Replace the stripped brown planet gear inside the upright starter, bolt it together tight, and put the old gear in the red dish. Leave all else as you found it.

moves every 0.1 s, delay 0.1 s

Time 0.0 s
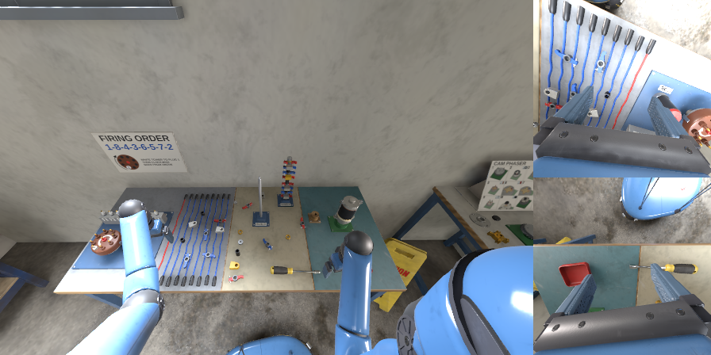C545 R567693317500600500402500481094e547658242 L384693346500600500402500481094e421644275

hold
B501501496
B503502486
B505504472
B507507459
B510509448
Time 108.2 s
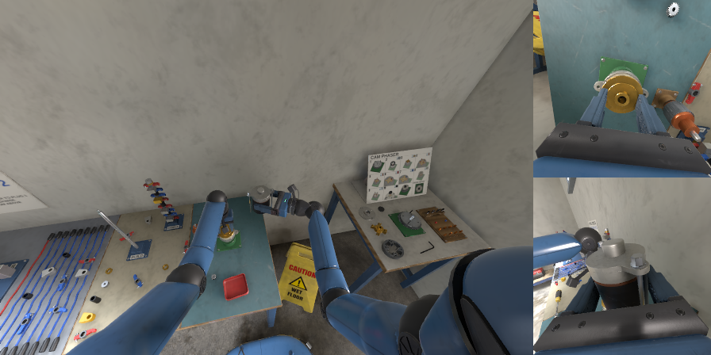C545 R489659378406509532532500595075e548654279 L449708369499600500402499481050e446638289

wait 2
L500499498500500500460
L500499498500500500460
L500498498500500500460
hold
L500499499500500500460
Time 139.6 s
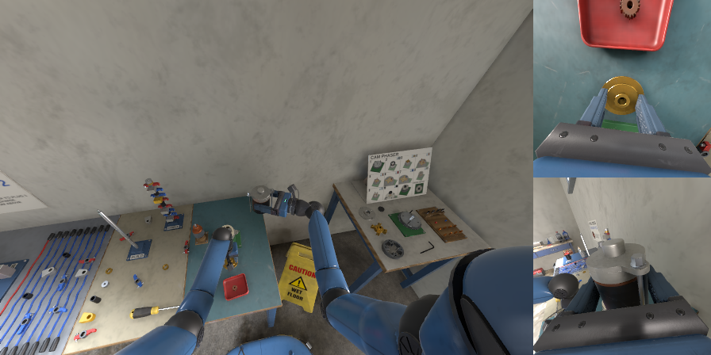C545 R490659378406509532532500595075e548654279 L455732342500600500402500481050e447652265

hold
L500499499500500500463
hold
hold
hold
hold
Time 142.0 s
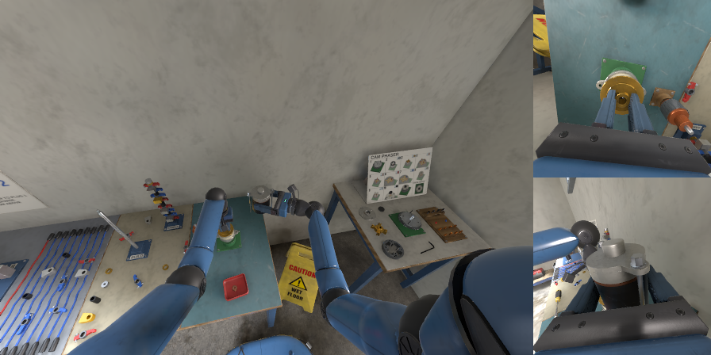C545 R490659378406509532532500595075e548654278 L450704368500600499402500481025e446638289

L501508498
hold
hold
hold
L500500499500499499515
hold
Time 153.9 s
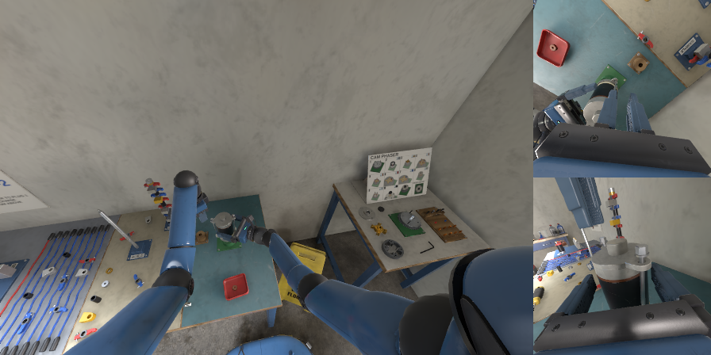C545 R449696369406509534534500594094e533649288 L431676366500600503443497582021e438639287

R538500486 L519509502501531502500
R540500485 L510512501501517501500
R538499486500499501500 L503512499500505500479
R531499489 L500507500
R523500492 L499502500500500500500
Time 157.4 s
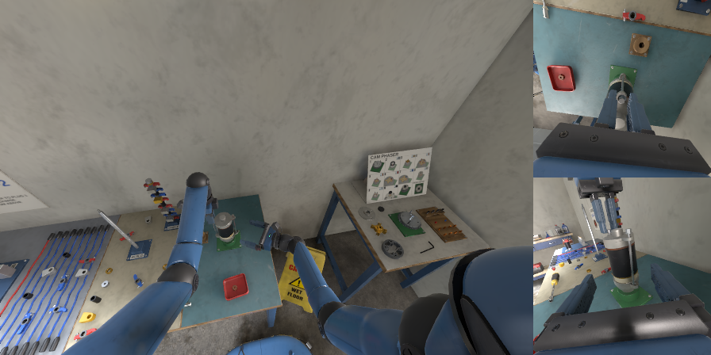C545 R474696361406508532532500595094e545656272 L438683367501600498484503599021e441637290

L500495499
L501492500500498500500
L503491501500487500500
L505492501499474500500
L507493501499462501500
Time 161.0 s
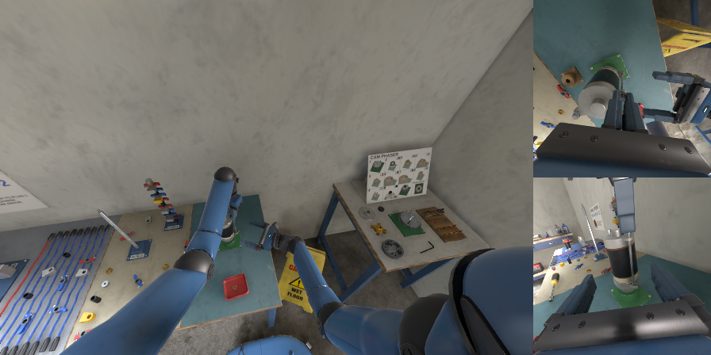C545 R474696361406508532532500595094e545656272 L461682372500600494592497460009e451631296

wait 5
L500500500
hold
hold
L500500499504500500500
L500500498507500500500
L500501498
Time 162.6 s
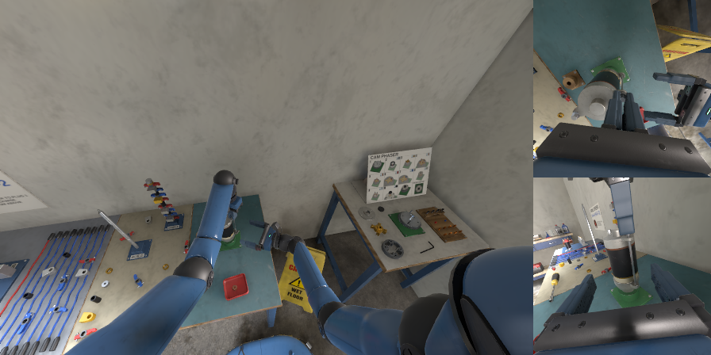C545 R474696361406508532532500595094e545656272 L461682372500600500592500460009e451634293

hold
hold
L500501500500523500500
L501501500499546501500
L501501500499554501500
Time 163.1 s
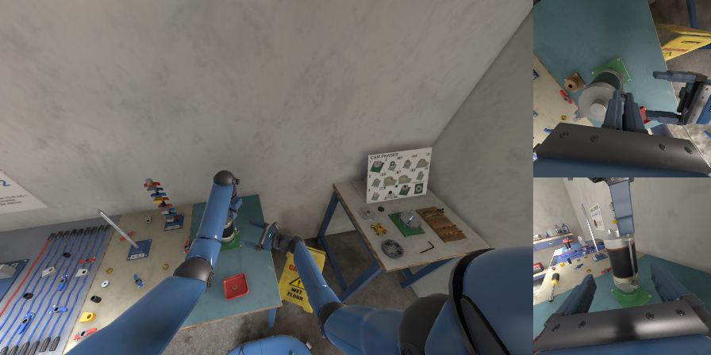C545 R474696361406508532532500595094e545656272 L461682372500600501585500448009e451635293

L501501500500555500500
L501501500500555499500
L501501500500555500500
L501501499500555500500
L501501499499555500500
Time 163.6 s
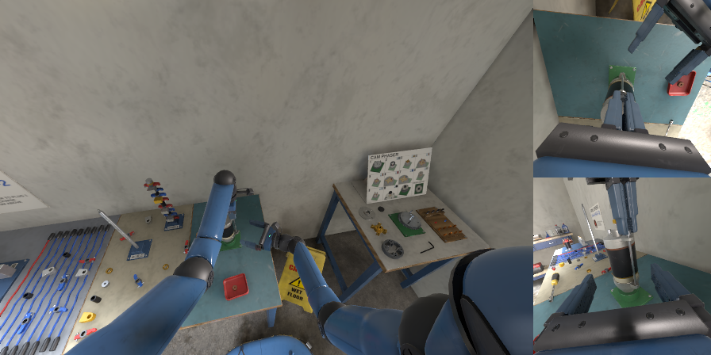C545 R474696361406508532532500595094e545656272 L461682372500600501499501400009e451635293

L501501499499555500500
L501501499500555500500
L501501498500555500500
L501501498499554500500
L501501498499554500500
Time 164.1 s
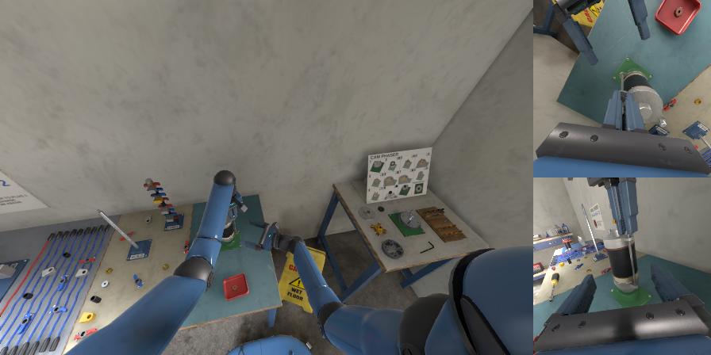C545 R474696361406508532532500595094e545656272 L461683372500600501419500441009e451635293

L501501498499555500500
L500501498499555500500
L500501498499555500500
L500501498499555500500
L500501498499555500500
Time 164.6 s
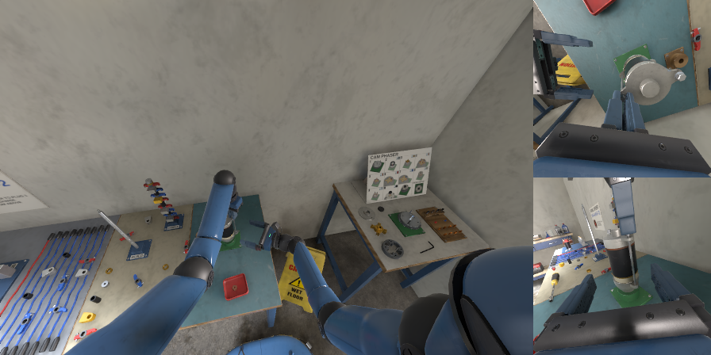C545 R474696361406508532532500595094e545656272 L461683372500600501408500539009e451634293

L499501498500555500500
L499501498500555500500
L499501498500554501500
L499501499500555501500
L499501499500555500500
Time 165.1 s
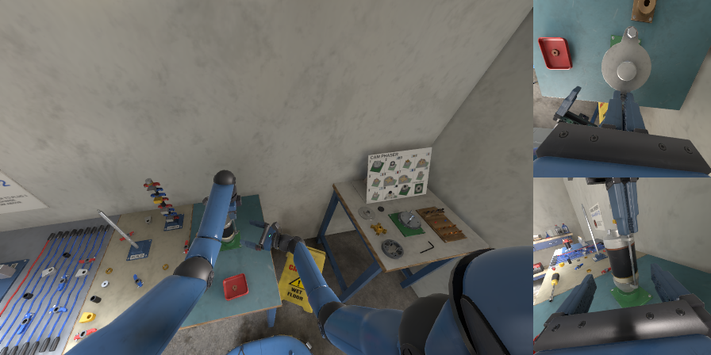C545 R474696361406508532532500595094e545656272 L461683372500600500497500600009e451634293

L499501499500554500500
L499501499500554500500
L499500500500554501500
L499500500500554501500
L499500500500551500500
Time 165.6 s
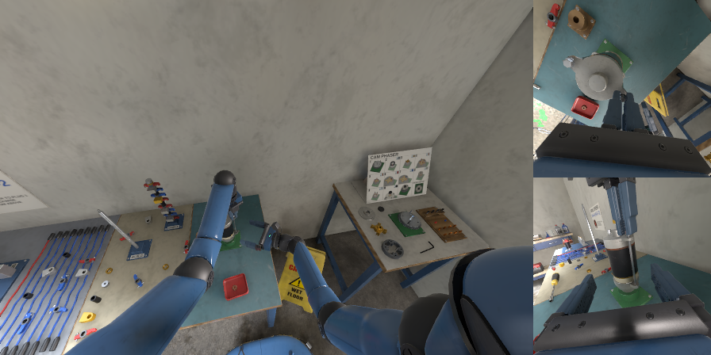C545 R474696361406508532532500595094e545656272 L461683372500600500585500553009e451635293

L499499500500531500500
L500498500500511500500
hold
hold
L500499500
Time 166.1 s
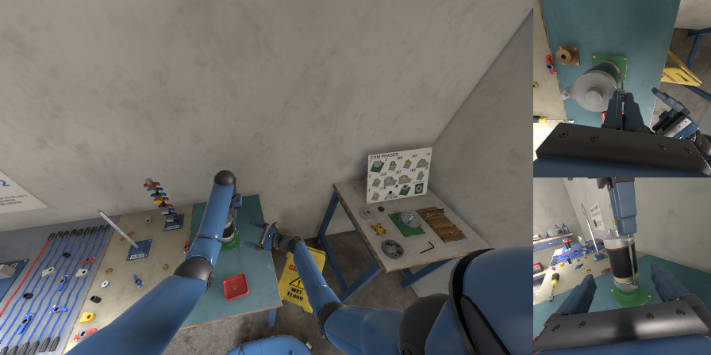C545 R474696361406508532532500595094e545656272 L461683371500600500600500507009e451635293

L500500500500499500512
hold
L500500500500500500500
hold
L500500500500496500500
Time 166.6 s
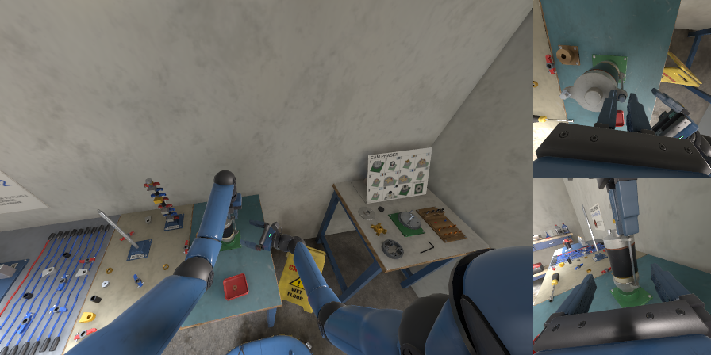C545 R474696361406508532532500595094e545656272 L461683372500600500600500507021e451634293

L500500500500476500500
L500499500500455500500
L500499500500445500500
L500500500500443500500
L500500499500444500500
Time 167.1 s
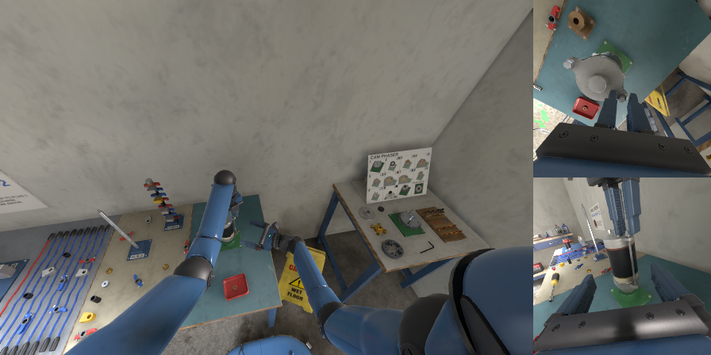C545 R474696361406508532532500595094e545656272 L461683372500600500573500569021e451634293

L500500499500443500500
L500500500500443500500
L500500500500443500500
L500499500500443500500
L500499499500443500500
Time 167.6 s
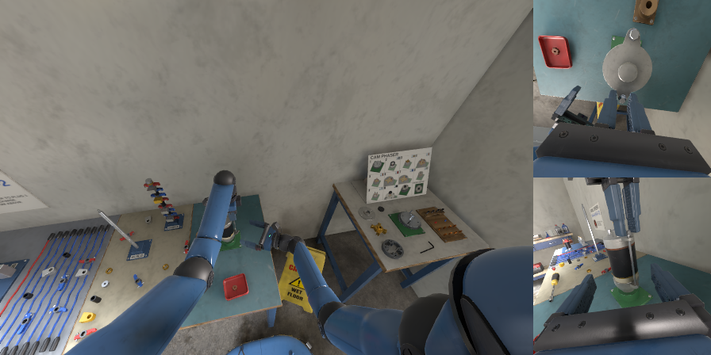C545 R474696361406508532532500595094e545656272 L461683372500600500473500596021e451634293

L500500499500443500500
L500500500500443500500
L500500500500444500500
L500500500500444500500
L500500500500443500500
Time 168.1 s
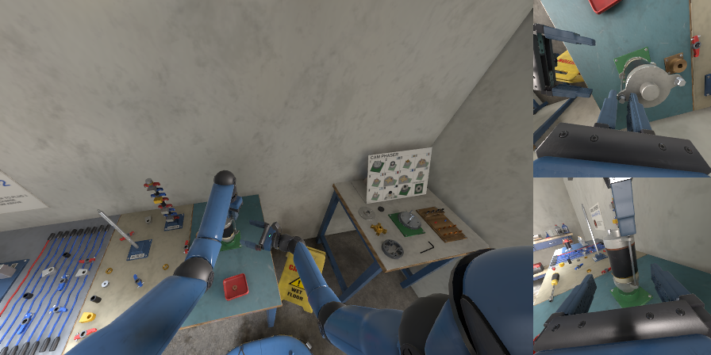C545 R474696361406508532532500595094e545656272 L461683372500600500402500522021e451635293

L500499500500443499500
L500499500500443499500
L500500499500443500500
L500500499500443500500
L500500500500443500500
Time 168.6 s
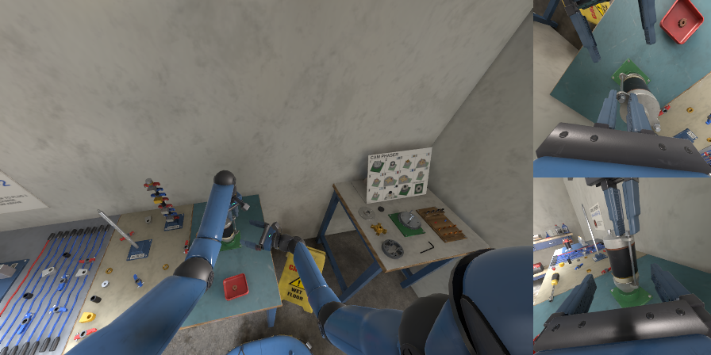C545 R474696361406508532532500595094e545656272 L461683372500600500427500431021e451635293

L500500500500443500500
L500499500500443500500
L500499500500443500500
L500500500500447500479
L500500499500466500500
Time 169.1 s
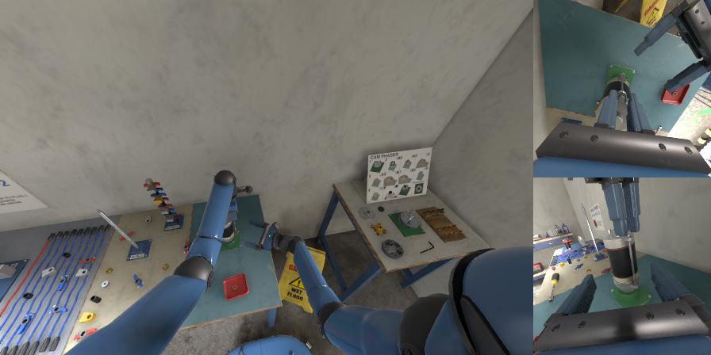C545 R474696361406508532532500595094e545656272 L461683372500600500537500407021e451634293

L500499500500486500500
hold
hold
hold
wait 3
L500500499500524500500
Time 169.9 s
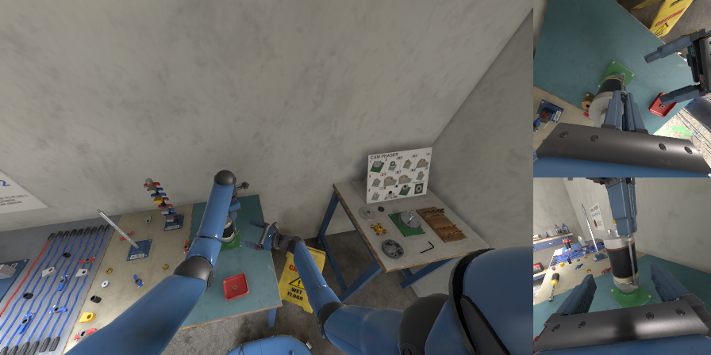C545 R474696361406508532532500595094e545656272 L461683372500600500556500417009e451634293

L500500499500548500500
L500500499500556500500
L501500499500557500500
L501500499500557500500
L501500499500557500500
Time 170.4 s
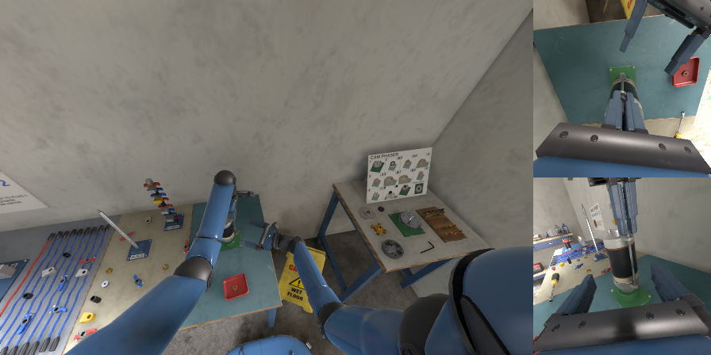C545 R474696361406508532532500595094e545656272 L461683372500600500480500402009e451634293

L500500499500557500500
L500500499499557500500
L500500499499557500500
L500500499500558500500
L500500499500558500500
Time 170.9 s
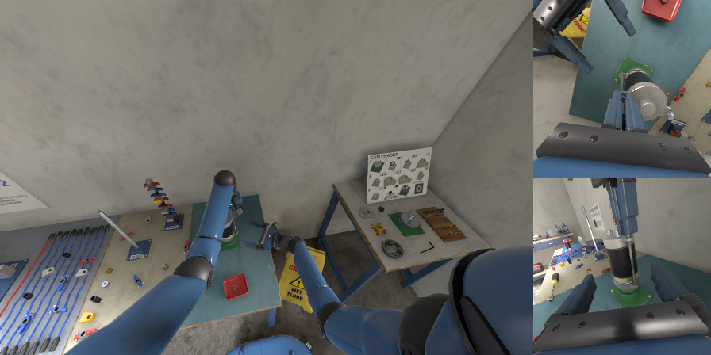C545 R474696361406508532532500595094e545656272 L461683372500600500404500472009e451634293

L500500499500557500500
L500500499500557500500
L500500499500557500500
L500500499500557500500
L500500499500557500500
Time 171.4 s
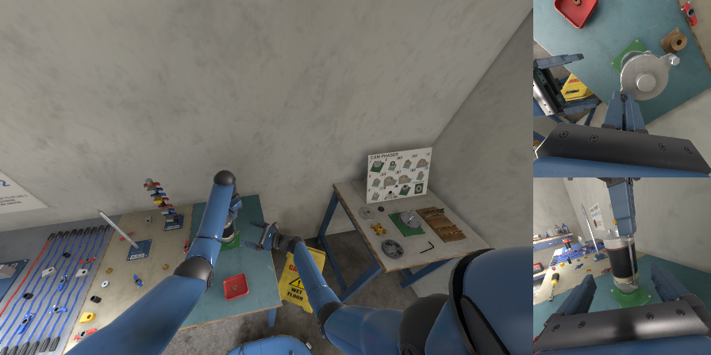C545 R474696361406508532532500595094e545656272 L461683372500600500431500573009e451634293

L500500499500557500500
L500500499500557500500
L500500499500557500500
L500500499500557500500
L500500499500557500500
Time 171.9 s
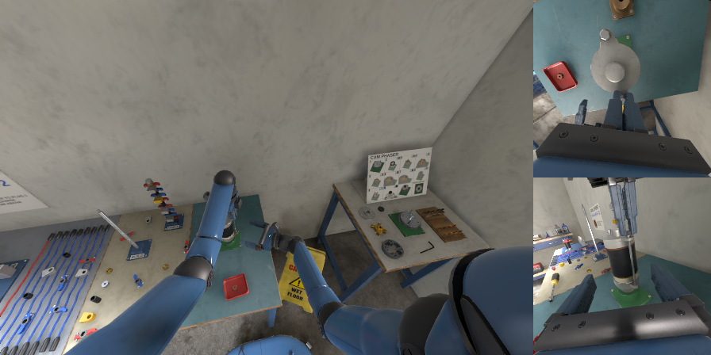C545 R474696361406508532532500595094e545656272 L461683372500600500532500595009e451634293

L500500499500557500500
L500500499500558500500
L500500499500554500512
L500500499500533500500
L500500500500511500500
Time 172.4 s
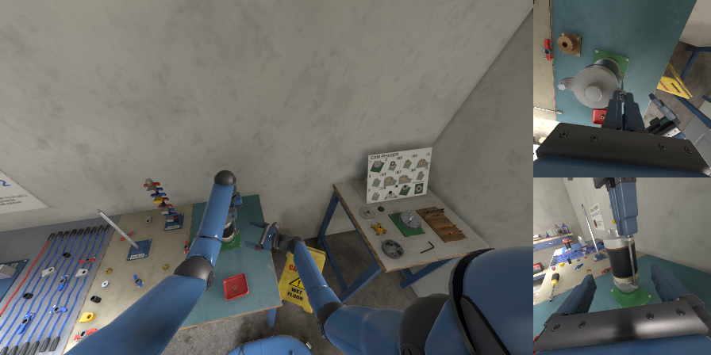C545 R474696361406508532532500595094e545656272 L461683372500600500599500517009e451634293

hold
L500499500501496500500
L500499500500476500500
L500499500500454500500
L500500500500445500500
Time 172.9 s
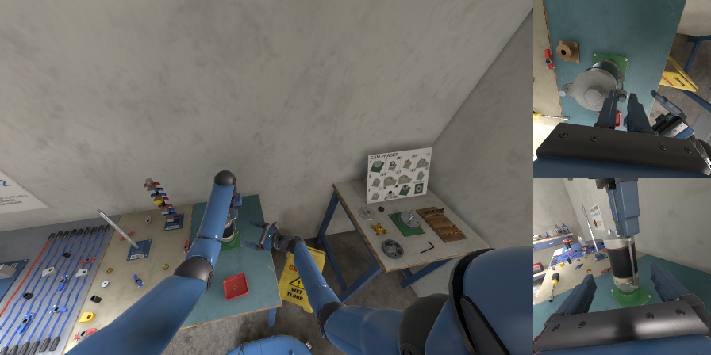C545 R474696361406508532532500595094e545656272 L461683372500600500597500522021e451634293

L500500500500444500500
L500499500500443500500
L500499500500443500500
L500500499500443500500
L500500499500443500500
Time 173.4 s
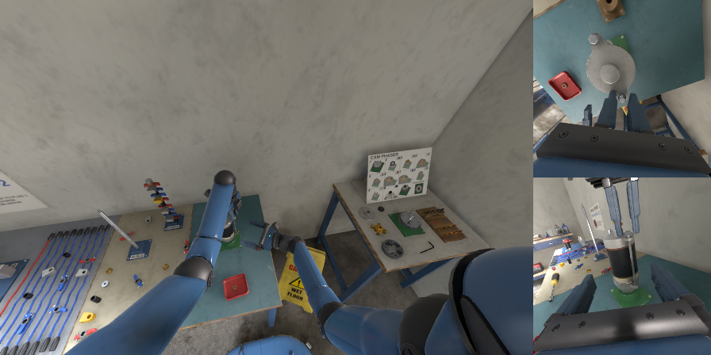C545 R474696361406508532532500595094e545656272 L461683372500600500537500593021e451634293

L500500500500443500500
L500500500500443500500
L500500500500443500500
L500500500500444500500
L500500499500444500500
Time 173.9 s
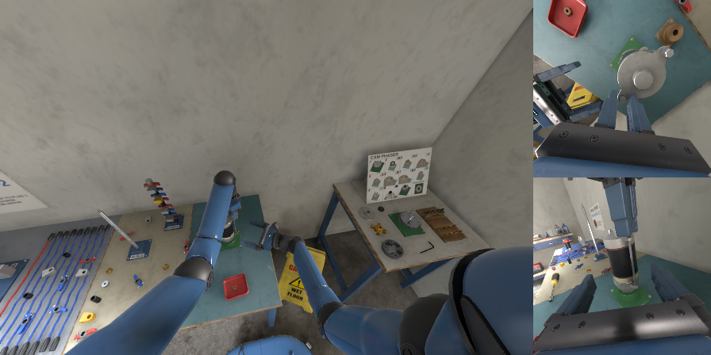C545 R474696361406508532532500595094e545656272 L461683372500600500427500569021e451635293

L500499499500443500500
L500499500500443500500
L500500500500443500500
L500500500500443499500
L500500500500443499500
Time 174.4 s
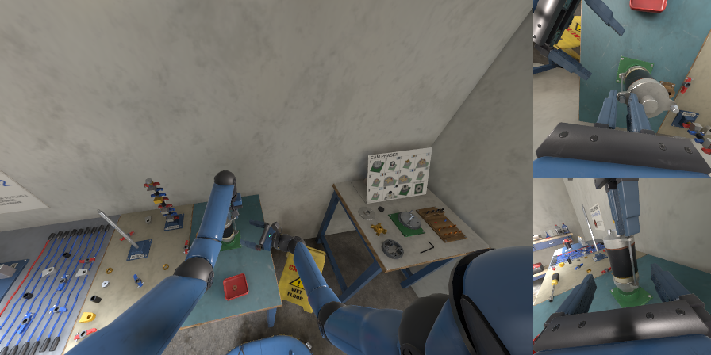C545 R474696361406508532532500595094e545656272 L461683372500600500405500468021e451635293

L500499500500444500500
L500499500500443500500
L500500499500443500500
L500500499500443500500
L500500500500443500500
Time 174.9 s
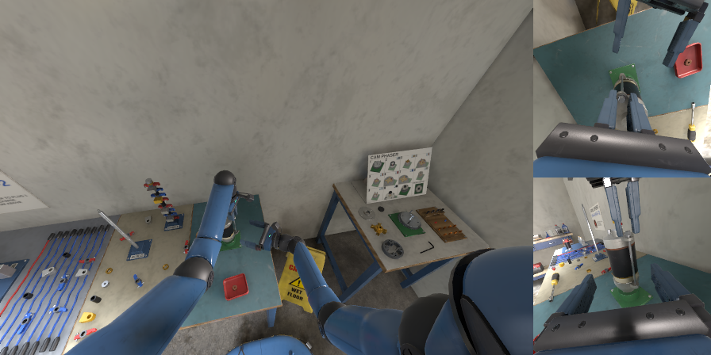C545 R474696361406508532532500595094e545656272 L461683372500600500484500401021e451635293

L500499500500447500479
L500499500500466500500
L500500500500486500500
hold
hold
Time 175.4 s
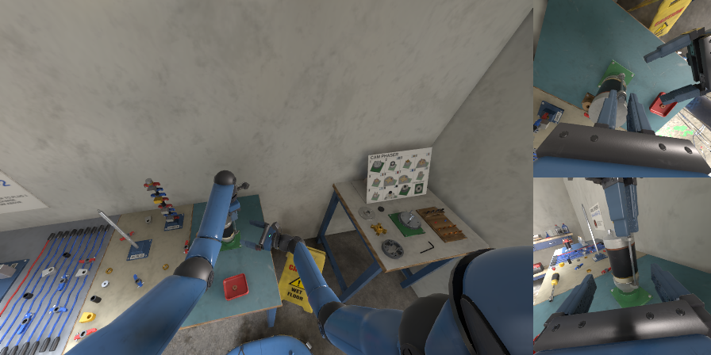C545 R474696361406508532532500595094e545656272 L461683372500600500556500417021e451634293

L500499499500500500500
hold
hold
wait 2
L500499499500524500500
L500499499500548500500
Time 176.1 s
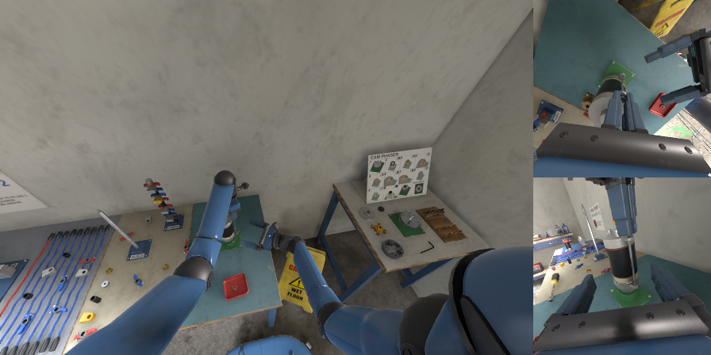C545 R474696361406508532532500595094e545656272 L461683372500600500552500414009e451635293

L500499499500556500500
L500499499500557500500
L500499499500557500500
L500499499500557500500
L500499499500557500500
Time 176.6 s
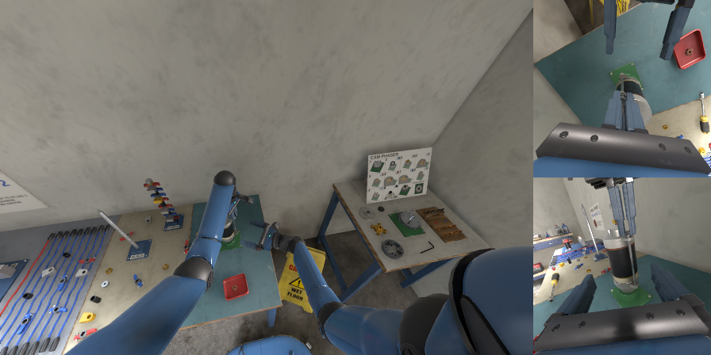C545 R474696361406508532532500595094e545656271 L461683372500600500450500414009e451635293

L500499499500557500500
L500499499500557500500
L500499499500557500500
L500499499500557500500
L500499499500558500500
